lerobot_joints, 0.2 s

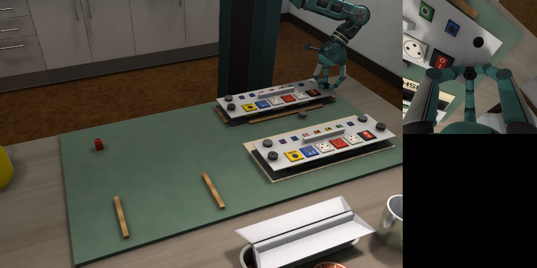R joints -109 34 42 -27 -106 -43, -14 410 815, 0 1 -100, -88 47 1, 21, tips 0 -19 151, 16 9 152, -16 9 151. Torso joints 770. Base. Camera 1134 798 1457, -61 -51 -61, -64 77 -1
{"j1.pos": -109.4, "j2.pos": 34.2, "j3.pos": 42.4, "j4.pos": -26.9, "j5.pos": -105.6, "j6.pos": -42.8, "grip.pos": 14, "thumb_x.pos": 0.0, "thumb_y.pos": -18.8, "thumb_z.pos": 151.0, "index_x.pos": 16.3, "index_y.pos": 9.4, "index_z.pos": 151.7, "middle_x.pos": -16.4, "middle_y.pos": 9.4, "middle_z.pos": 151.3, "t1.pos": 769.5, "forward.pos": 0.0, "left.pos": 0.0, "turn_left.pos": 0.0}

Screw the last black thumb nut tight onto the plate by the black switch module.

{"j1.pos": -105.5, "j2.pos": 41.1, "j3.pos": 28.9, "j4.pos": -10.3, "j5.pos": -107.6, "j6.pos": -15.2, "grip.pos": 4, "thumb_x.pos": 0.0, "thumb_y.pos": -7.5, "thumb_z.pos": 145.9, "index_x.pos": 0.2, "index_y.pos": -0.1, "index_z.pos": 142.9, "middle_x.pos": -1.1, "middle_y.pos": 0.4, "middle_z.pos": 143.1, "t1.pos": 769.4, "forward.pos": -0.2, "left.pos": 0.0, "turn_left.pos": 0.0}
